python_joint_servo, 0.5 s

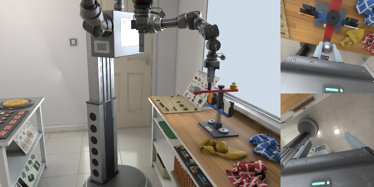R joints -28 138 28 110 -64 34 113, 460 -420 558, 0 0 -100, 48 -88 0, 110. L joints 99 10 -118 70 -68 17 12, 618 150 338, 0 0 -100, 65 -76 0, 29. Torso joints 929. Base. Camera 955 -1287 629, -48 84 -26, 86 50 0
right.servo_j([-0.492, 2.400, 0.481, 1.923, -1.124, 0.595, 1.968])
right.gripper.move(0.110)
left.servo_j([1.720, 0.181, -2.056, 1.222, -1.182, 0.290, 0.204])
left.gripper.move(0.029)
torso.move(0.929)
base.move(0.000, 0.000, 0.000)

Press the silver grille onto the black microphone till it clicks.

right.servo_j([-0.494, 2.402, 0.482, 1.921, -1.124, 0.595, 1.968])
left.servo_j([1.712, 0.179, -2.059, 1.216, -1.177, 0.287, 0.201])
left.gripper.move(0.000)
